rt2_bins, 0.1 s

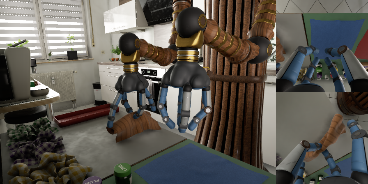R 692 -112 841, -1 0 -100, 7 100 0, 1, tips 0 -11 175, 116 0 177, -1 10 173, -116 0 176. L 744 139 883, 13 -2 -99, -57 82 -10, 34, tips 0 27 179, 27 0 179, 0 -27 179, -26 0 179. Base. Camera 1197 411 1100, -70 -68 -22, -69 72 -5

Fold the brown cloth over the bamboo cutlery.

0 128 128 128 128 128 140 255 128 128 128 128 128 128 128 128 128 128 128 128 128 128 128 128 128 128 211 128 128 128 128 128 128 128 128 128 128 128 128 128 128 128
